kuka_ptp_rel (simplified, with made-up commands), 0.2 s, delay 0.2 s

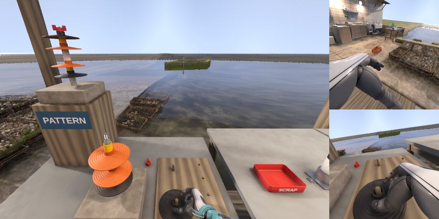R joints 20 43 -44 114 -11 -51 124, 524 -186 35, 48 57 -67, 77 -64 0, 36, tips 15 12 124, 15 81 125, 6 44 74. L joints 8 139 20 138 -87 102 12, 379 423 416, 59 39 -70, 55 -83 0, 96, tips 15 12 123, 21 -106 124, 4 -106 125. Torso joints 246. Base. Head -16 23. Camera 183 -25 604, 89 -25 -39, -27 -96 0

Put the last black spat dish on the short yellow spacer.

R: PTP_REL {A1 0.00, A2 -0.19, A3 0.01, A4 -0.19, A5 -0.08, A6 0.06, A7 -0.07}
R: GRIP(35.3)
